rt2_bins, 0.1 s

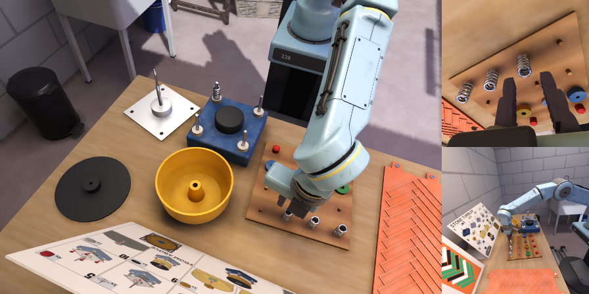R 737 105 70, 0 0 -100, -21 -98 0, 28. Base. Camera 1013 39 605, -54 -20 -82, -38 93 3

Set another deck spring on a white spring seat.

0 128 128 127 128 128 128 155 128 128 128
